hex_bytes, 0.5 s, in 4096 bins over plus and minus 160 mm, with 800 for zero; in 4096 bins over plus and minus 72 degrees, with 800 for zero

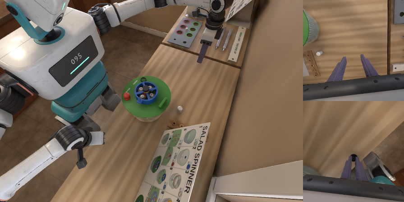R -258 700 202, -1 97 24, -100 0 -6, 12. L 248 543 583, 0 100 0, 43 0 90, 52. Base. Camera 745, -1 86 51, 100 1 0

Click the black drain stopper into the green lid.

55B6B8408800800800FFC800800800800800800988800800800
